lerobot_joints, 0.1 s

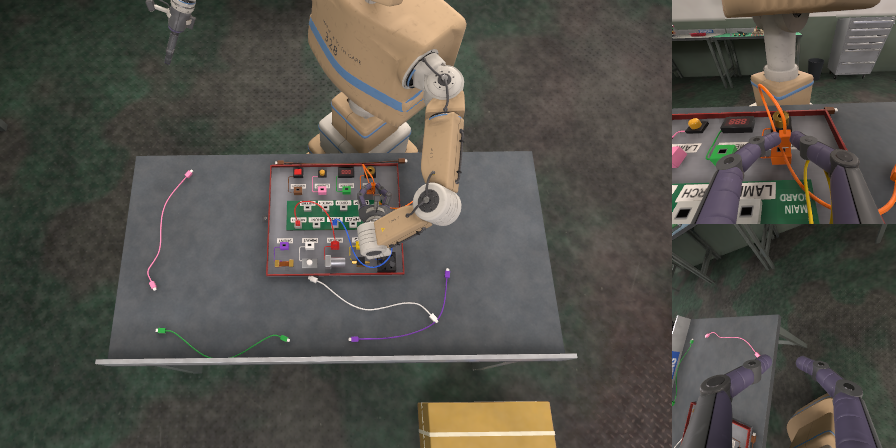R joints 140 57 -119 121 -70 -3 -77, 464 -350 282, 59 2 -80, -53 -74 -41, 27, tips 0 -22 146, 0 22 147. L joints 81 48 -121 80 -67 65 74, 220 265 56, -60 -70 -39, -76 65 2, 8, tips 0 14 146, 0 -11 146. Torso joints 481. Base. Camera 703 664 1437, -22 -26 -94, -76 65 0
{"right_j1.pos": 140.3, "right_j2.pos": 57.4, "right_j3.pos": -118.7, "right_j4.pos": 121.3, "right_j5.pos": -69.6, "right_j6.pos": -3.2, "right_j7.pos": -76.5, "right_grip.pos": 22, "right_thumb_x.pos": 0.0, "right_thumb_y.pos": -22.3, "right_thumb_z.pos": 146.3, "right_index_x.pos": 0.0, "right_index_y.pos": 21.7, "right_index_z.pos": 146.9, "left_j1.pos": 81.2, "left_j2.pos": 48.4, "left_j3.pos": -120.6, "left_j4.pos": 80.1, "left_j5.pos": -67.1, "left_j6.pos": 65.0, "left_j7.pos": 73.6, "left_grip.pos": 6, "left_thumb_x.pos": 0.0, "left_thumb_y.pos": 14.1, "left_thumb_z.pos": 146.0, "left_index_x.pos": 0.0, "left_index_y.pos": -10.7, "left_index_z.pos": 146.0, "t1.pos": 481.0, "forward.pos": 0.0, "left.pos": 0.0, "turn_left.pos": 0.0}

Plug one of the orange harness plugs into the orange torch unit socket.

{"right_j1.pos": 140.2, "right_j2.pos": 57.4, "right_j3.pos": -118.7, "right_j4.pos": 121.3, "right_j5.pos": -69.6, "right_j6.pos": -3.2, "right_j7.pos": -76.6, "right_grip.pos": 22, "right_thumb_x.pos": 0.0, "right_thumb_y.pos": -22.7, "right_thumb_z.pos": 146.3, "right_index_x.pos": 0.0, "right_index_y.pos": 22.0, "right_index_z.pos": 147.0, "left_j1.pos": 81.5, "left_j2.pos": 47.7, "left_j3.pos": -121.0, "left_j4.pos": 79.2, "left_j5.pos": -67.3, "left_j6.pos": 65.7, "left_j7.pos": 73.2, "left_grip.pos": 0, "left_thumb_x.pos": 0.0, "left_thumb_y.pos": 0.5, "left_thumb_z.pos": 140.6, "left_index_x.pos": 0.0, "left_index_y.pos": 6.9, "left_index_z.pos": 137.7, "t1.pos": 480.9, "forward.pos": 0.0, "left.pos": 0.0, "turn_left.pos": 0.0}
